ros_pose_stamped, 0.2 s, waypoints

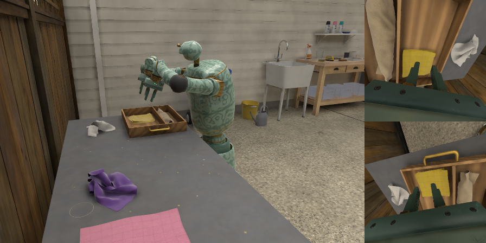R 501 -82 167, 35 8 -93, -94 0 -35, 29. L 497 83 164, 35 -8 -93, 94 -1 35, 28. Base. Camera 805 1618 563, -31 -89 -33, -95 32 0
right_pose: {position: {x: 0.5013, y: -0.0821, z: 0.1672}, orientation: {x: -0.702, y: 0.689, z: -0.098, w: 0.151}}
right_gripper: {position: 0.0286}
left_pose: {position: {x: 0.4974, y: 0.0832, z: 0.1639}, orientation: {x: 0.705, y: 0.686, z: 0.101, w: 0.151}}
left_gripper: {position: 0.0284}
base: {forward: 0.0000, left: 0.0000, turn_left: 0.000}

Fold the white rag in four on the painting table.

right_pose: {position: {x: 0.5032, y: -0.0841, z: 0.1717}, orientation: {x: -0.702, y: 0.690, z: -0.095, w: 0.148}}
left_pose: {position: {x: 0.4997, y: 0.0838, z: 0.1683}, orientation: {x: 0.705, y: 0.686, z: 0.102, w: 0.150}}
